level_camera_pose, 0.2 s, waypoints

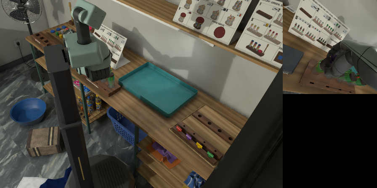R -418 1200 1784, 0 100 0, 82 0 58, 41, tips 19 26 148, 32 86 150, 8 87 149, -14 52 67. Base. Camera 1400, 2 68 74, 100 -3 0
R395800696500600500582500558041t500500500i500500500m500500500r500500500 B500500500

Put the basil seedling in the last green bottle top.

R395806696499600500582501558026t500510498i500496499m500495499
